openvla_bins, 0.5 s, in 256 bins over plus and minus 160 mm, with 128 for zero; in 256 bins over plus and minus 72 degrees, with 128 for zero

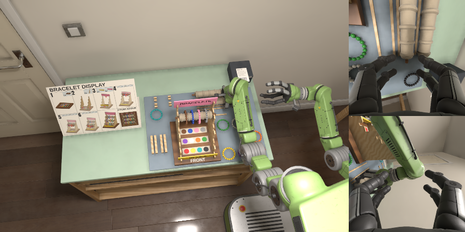R 426 -105 1349, -100 0 0, 0 -43 -90, 78, tips 19 -47 147, 18 47 147, -18 47 147, -18 -47 147. L 284 -94 1579, -4 15 99, -11 -98 15, 46, tips 19 31 146, 18 -31 146, -18 -31 146, -18 31 147. Base. Camera 1474, 1 -42 -91

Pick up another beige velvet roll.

128 128 128 128 128 128 159 128 128 128 128 128 128 128 128 128 128 128 128 127 133 160 128 128 128 54 128 119 128 128 137 128 128 138 128 128 118 128 128 128 128
